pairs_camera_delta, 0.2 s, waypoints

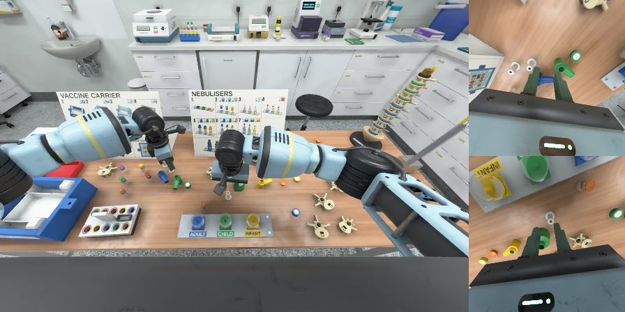R -14 112 560, -2 64 77, -99 -9 5, 28. L -254 31 626, 1 64 77, 43 69 -58, 29. Base. Head 0 50. Camera 592, 0 -64 -77

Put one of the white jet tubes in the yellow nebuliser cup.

R: position x=-11 y=+7 z=+8 rotation rx=+0.3 ry=-0.2 rz=+0.1 | L: position x=-25 y=-13 z=+22 rotation rx=+0.2 ry=-3.0 rz=-3.7 | base forward=+0 left=+0 turn_left=+0.0
